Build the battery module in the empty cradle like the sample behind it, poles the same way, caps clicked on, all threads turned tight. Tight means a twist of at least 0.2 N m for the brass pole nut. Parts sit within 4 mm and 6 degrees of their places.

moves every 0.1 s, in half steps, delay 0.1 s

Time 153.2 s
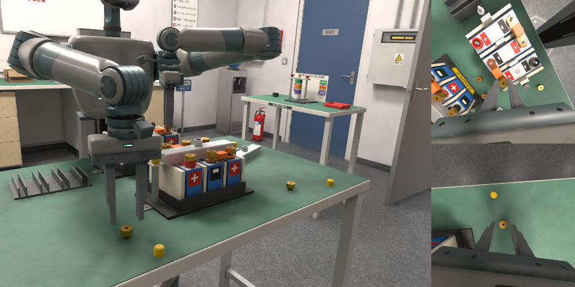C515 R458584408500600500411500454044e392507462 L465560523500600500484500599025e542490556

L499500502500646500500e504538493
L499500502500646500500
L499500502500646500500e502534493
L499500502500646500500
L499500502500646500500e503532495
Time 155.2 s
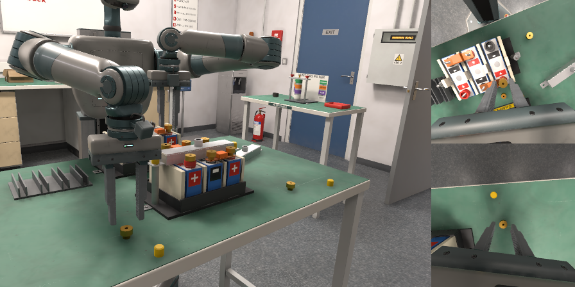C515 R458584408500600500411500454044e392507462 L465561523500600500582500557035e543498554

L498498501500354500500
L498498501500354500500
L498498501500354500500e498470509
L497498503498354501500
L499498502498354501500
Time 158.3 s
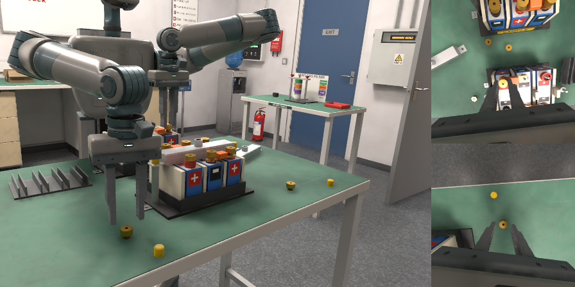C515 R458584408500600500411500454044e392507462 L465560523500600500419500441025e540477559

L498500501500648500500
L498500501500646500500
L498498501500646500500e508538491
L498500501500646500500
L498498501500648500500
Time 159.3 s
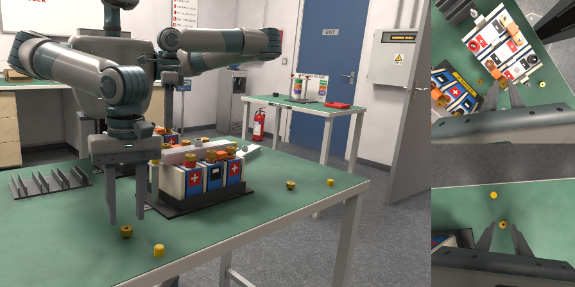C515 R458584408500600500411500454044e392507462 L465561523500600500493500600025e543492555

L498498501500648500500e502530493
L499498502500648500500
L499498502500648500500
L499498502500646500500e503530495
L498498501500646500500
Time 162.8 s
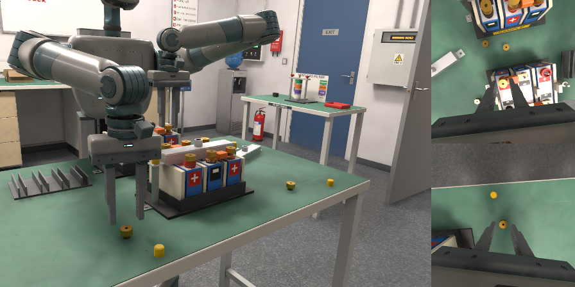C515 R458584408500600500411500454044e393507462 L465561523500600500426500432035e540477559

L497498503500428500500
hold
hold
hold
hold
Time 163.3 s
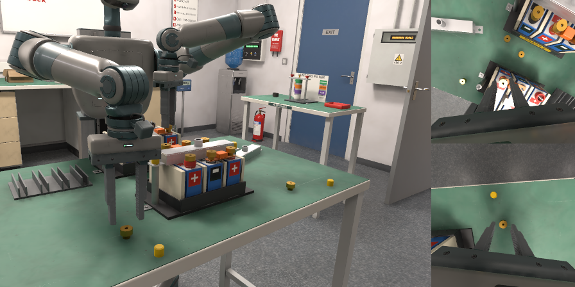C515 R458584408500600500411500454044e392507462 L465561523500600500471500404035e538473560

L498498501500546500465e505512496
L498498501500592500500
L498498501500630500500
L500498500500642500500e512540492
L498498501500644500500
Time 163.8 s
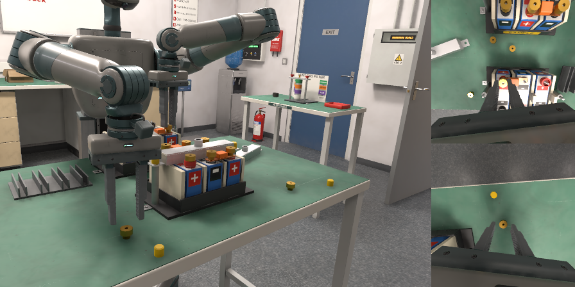C515 R458584408500600500411500454044e393507462 L465561523500600500428500430023e539475559

L498498501500644500500
L498498501500644500500e512540492
L498498501500646500500
L498498501500646500500e511534495
L498498501500646500500
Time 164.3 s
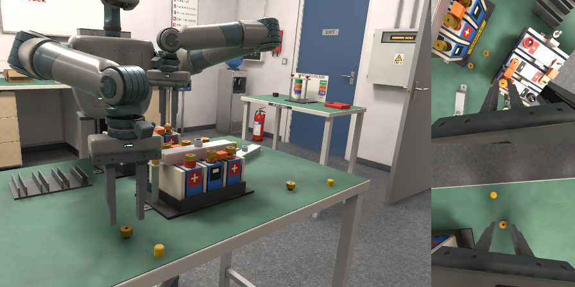C515 R458584408500600500411500454044e392507462 L465561523500600500404500527023e541483557

L496498501500644500500
L496498501500644500500e508536493
L496498501501644502500
L497498503501646502500e505530496
L497498503500644500500
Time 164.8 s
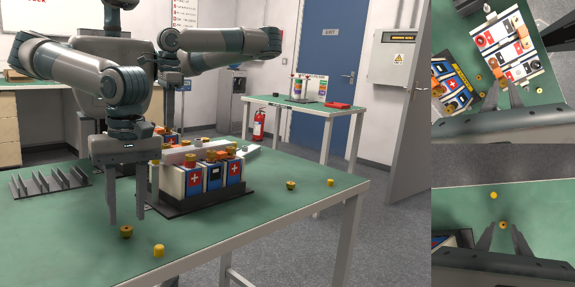C515 R458584408500600500411500454044e392507462 L465561523500600500475500597023e542490556

L497498503500642500500
L497498503500628500500
L497498503500610500500
L497498503500598500500e501520496
L497498503500592500500
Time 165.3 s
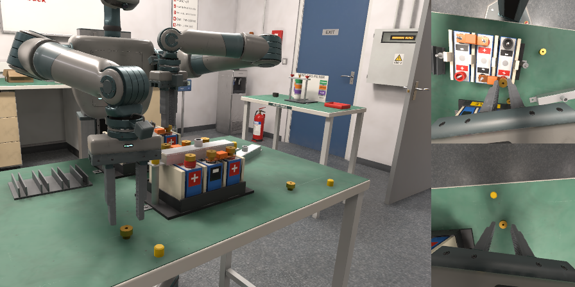C515 R458584408500600500411500454044e392507462 L465561523500600500563500578023e543496554

L497498505500590500500
L497498505502586499500
L499498502500474500500
hold
hold
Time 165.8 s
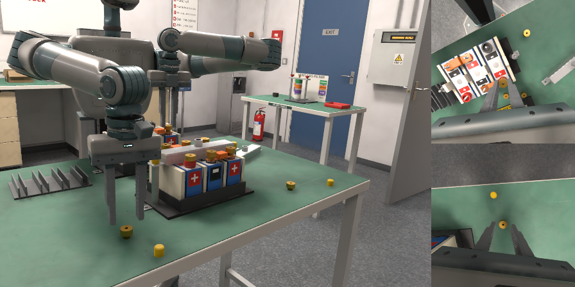C515 R458584408500600500411500454044e392507462 L465561523500600500589500546024e543499554

hold
hold
L498498501500508500500
L498498501500518500500e500502500
L498498501500520500500
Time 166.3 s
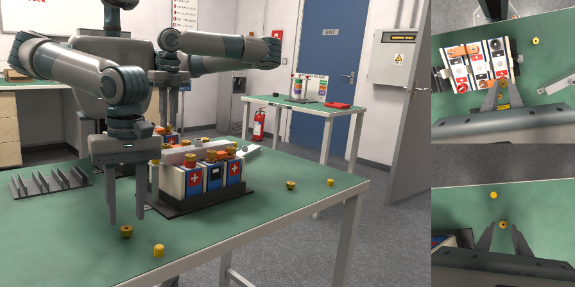C515 R458584408500600500411500454044e392507462 L465561523500600500579500561023e543498554

L498498501
hold
hold
hold
L498498501498502501511
hold
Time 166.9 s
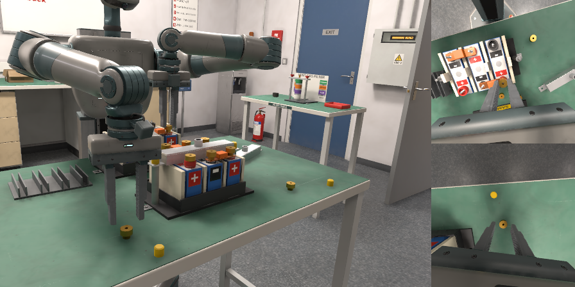C515 R458584408500600500411500454044e392507462 L465561523500600500583500556023e543498554

hold
L499498502500502500500
hold
hold
hold
R497512503 L508484498500494500500
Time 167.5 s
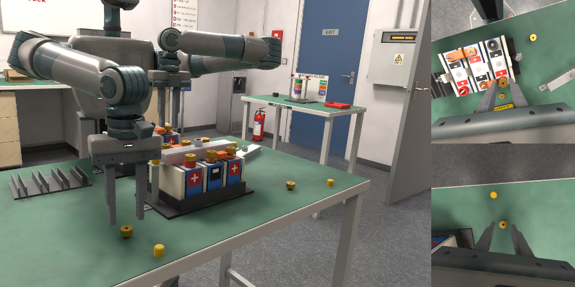C515 R458584408500600500411500454044e392507462 L465561523500600500584501555034e543498554

R497526503 L520468492500484500500
R497532503 L552454478500464500500
R499526502 L579450465500444500510
R499516502 L604456456500428500500e537482568
R499508502500500500465 L617464452500420500500
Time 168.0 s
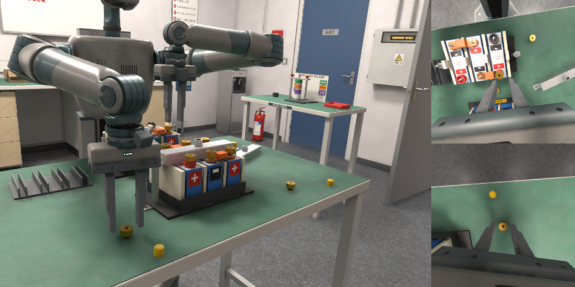C515 R458589408500600500411500454044e393510462 L472555520500600500574501568036e546495559

L623478450499416498500
L624492448499416498500
L624506446499414498500
L624514446499414498500
L622522448499414498500e513516523
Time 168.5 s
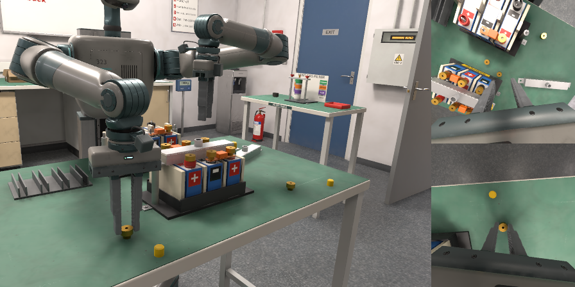C515 R458590408500600500411500454025e393511462 L497551509499600500523500597044e553495572

L622528448499416498500e508514514
L620534447499416498500
L620540447499418498500
L618550448499418498500
L616558448499420498500
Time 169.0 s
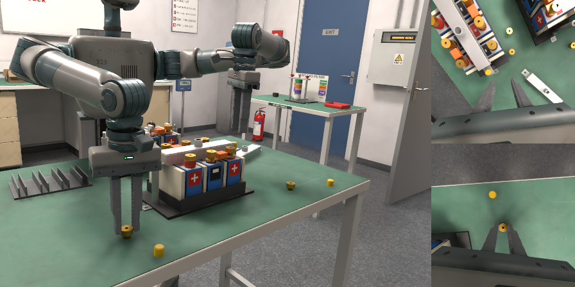C515 R458590408500600500411500454025e393511462 L523557498499600501462499593044e555498576

L613570451499422498500
L607578453499426496500
L601588455499428496500
L595592456499432496500
L581584463499442498500
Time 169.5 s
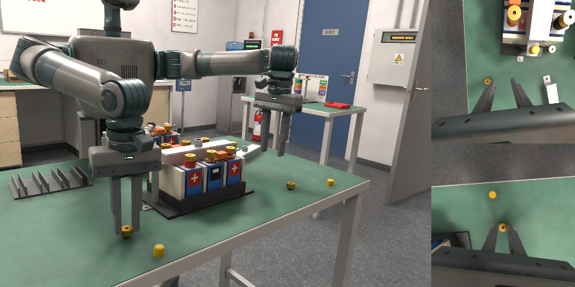C515 R459590408500600500411500454025e393511462 L547571487499600501419499558044e555506572

L562568471498456499500
L536540481498474499500
hold
L501504496
hold
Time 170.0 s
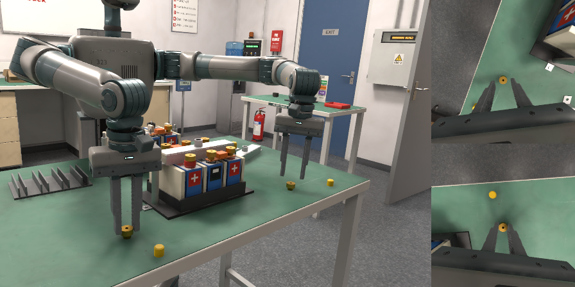C515 R459590407500600500411500454025e393510462 L560584482499600500405499531044e553513567

L496498499499500498500
hold
hold
hold
hold
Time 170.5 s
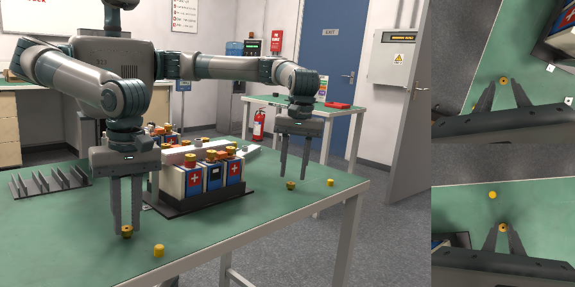C515 R459590408500600500411500454025e393510462 L560584481500600500405500531044e553513567

hold
R494500502
L496496499
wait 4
R495482510
R492462521500496500500
R488440550500490500500
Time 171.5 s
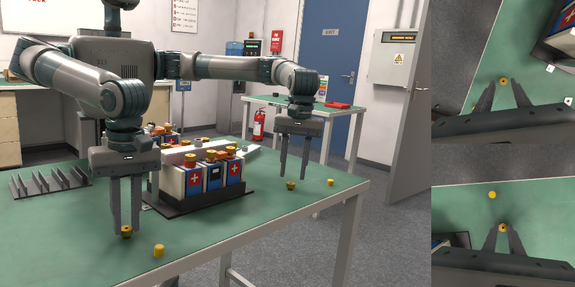C515 R458590408500600500411500454025e392510462 L559584481500600500405500531044e552513567

R483426581500482500500
R474422608502476499500
R471420624502472499500
R469424633502468499500e430426496
R470430636502468499500
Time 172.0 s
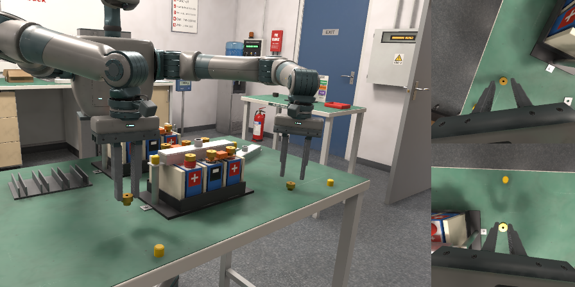C515 R455576423500600499418499443025e377496458 L559584481500600500405500531044e553513567

R470436641502466501500
R468442643502466501500
R467446646502466501500
R469450647502466501500e472456511
R467452648502466501500e481456512
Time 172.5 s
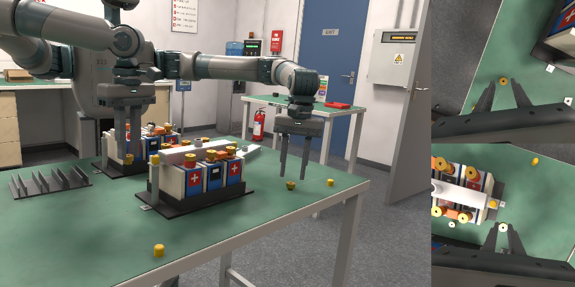C515 R449563452500600499433499425025e365483459 L559584481500600500405500531044e552513566

R470456649502464501500e490456516
R468460650502464501500e498462515
R468466650502464501500e505466515
R470474643502466499500e513470515
R471484632502470501500e519476513
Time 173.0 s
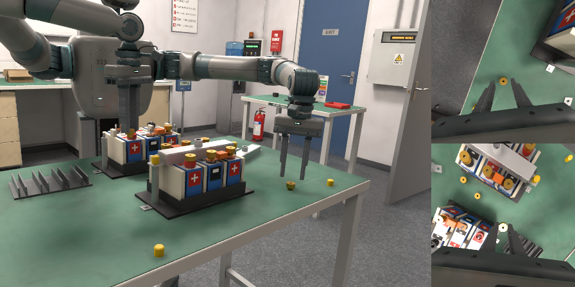C515 R443555482500600499454499411025e362473463 L559584481500600500405500531044e552513566

R479496603502476499500e521486508
R484508570502484501500e520498502
R491510538
R494508516
hold
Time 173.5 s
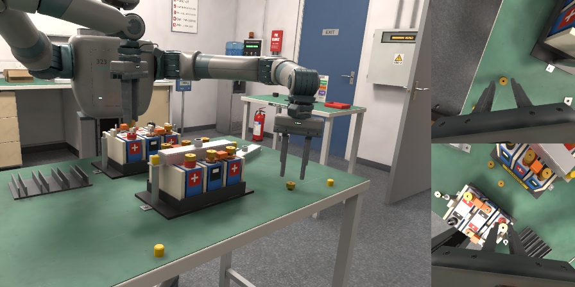C515 R439554502500600499469499405025e365469465 L559584481500600500405500531044e552513566

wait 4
R498500501
hold
hold
R498498501
hold
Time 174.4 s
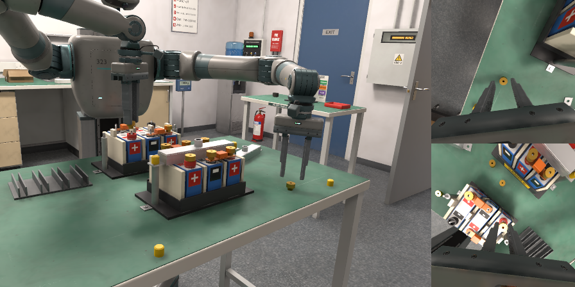C515 R439555503500600500469500405025e366470465 L559584481500600500405500531044e552513566

hold
R498500501
R500504500499500498500
R500510500
R500512500
R498512501
R498512501
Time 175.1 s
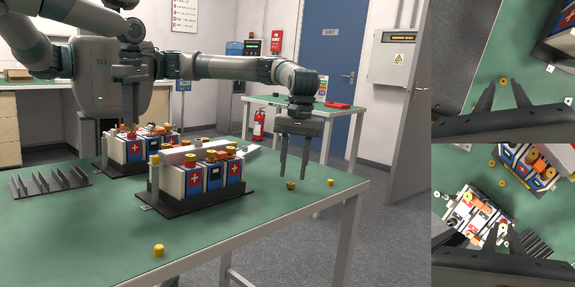C515 R440557502500600500469500405025e366471464 L559584481500600500405500531044e552513566

R496512501
R496514501
R496512501
hold
hold
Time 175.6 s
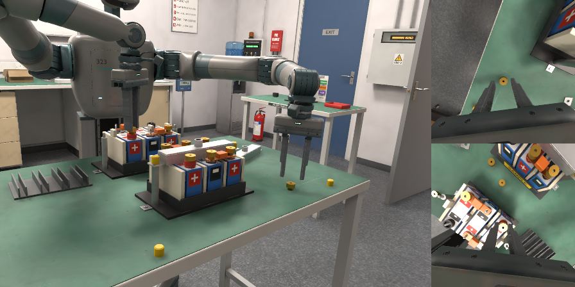C515 R440560502500600500469500405025e367472463 L559584481500600500405500531044e552513566

hold
R498498501502546499500e500488506
R498498501499594498500
R498498501499632498500e502460520
R498498501499644498500
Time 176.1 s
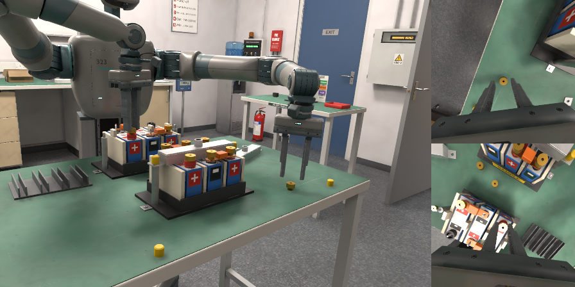C515 R440560502500600500442500419025e367471464 L559584481500600500405500531044e552513566

R498498501500646500500e506454525
R498498501500648500500
R498498501500648500500e510448533
R496498501499648498500
R496498501500646500500e514446538
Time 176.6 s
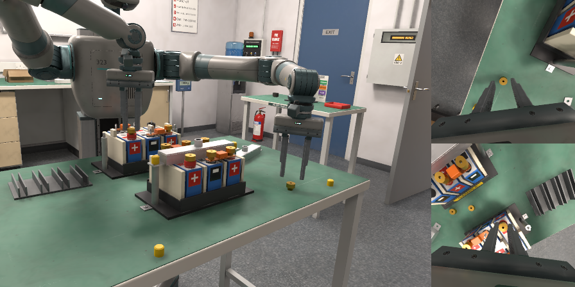C515 R440560502500600499401500511025e368461470 L559584481500600500405500531044e552513566

R496496501500646500500
R496498501500648500500
R498498501498648501500e521446548
R499496502498648501500
R499496502498646501500e528442558
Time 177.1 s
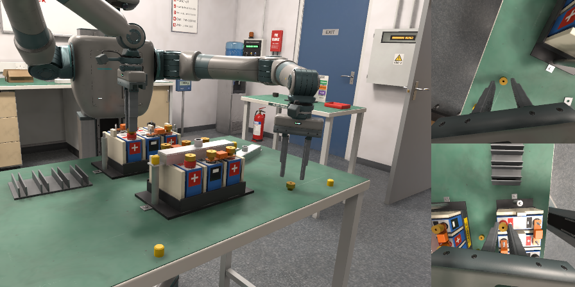C515 R440560502499600500461500592025e371449478 L559584481500600500405500531044e552513566

R499496502498646501500
R496498501498646501500e530444566
R496498501500648500500
R496498501498648499500
R498496501498648501500e543450581
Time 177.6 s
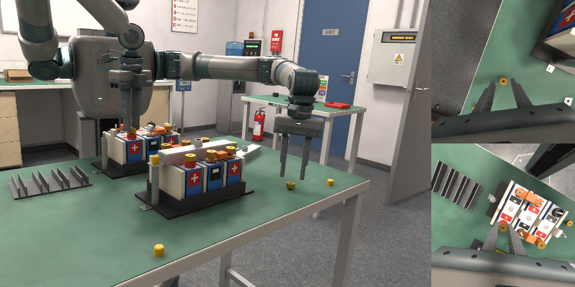C515 R440560502499600501562500579025e376437492 L559584481500600500405500531044e552513566

R498496501498646501500
R498496501498646501500
R498496501498646501500
R498496501498646501500
R498498501500632500510e531488547
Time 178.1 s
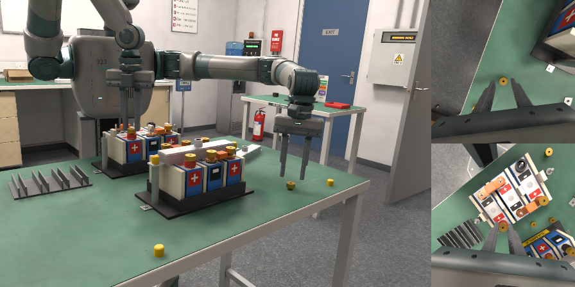C515 R440560502500600501599500484025e385428509 L559584481500600500405500531044e552513566

R498498501500550500500
R496498501500458500500
R494498500501384502500e456538405
R496500501500354500500e435566363
R498498499500346500500
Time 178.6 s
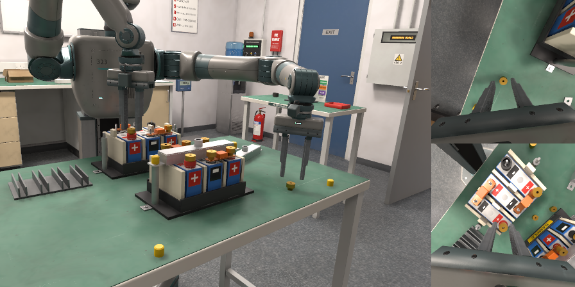C515 R440560503499600501599501483035e385427510 L559584481500600500405500531044e552513566

R499498496499346498500
R499498498499348498500
R498498501500348500500
R497498503500348500500
R496498499500348500500
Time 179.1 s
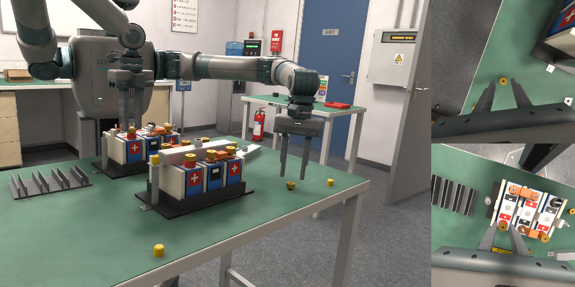C515 R440560502499600500559501581035e374442486 L559584481500600500405500531044e552513566

R498500499502348499500e481566439
R498500501500348500500 L496498501
R499500502500346500500
R497500503500346500500e487562456
R496500501502346499500
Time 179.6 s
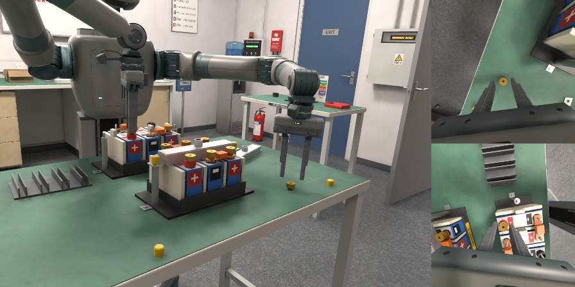C515 R440560502499600499454501589035e370455474 L559584481500600500405500531044e552513566

R498498501502346499500e490556466
R498498501500346500500
R498498501500346500500
R499498502500348500500e496554472
R498500501500348500500
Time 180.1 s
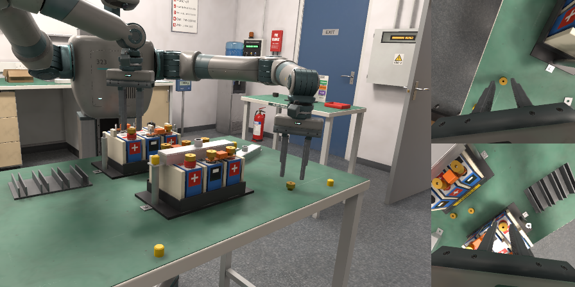C515 R440560502500600499400500498035e367466467 L559584481500600500405500531044e552513566

R498500501500350500500e497546478
R496500501500350500500
R497498503500352500500e499542482
R497498503500354500500
R498498501500354500500e502542485
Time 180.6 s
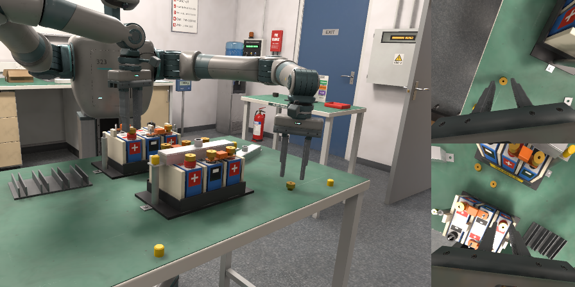C515 R440560502501600500455501411035e366476462 L559584481500600500405500531044e552513566

R498498501500356500500
R498500501500386500500
R497500503499432498500
hold
hold
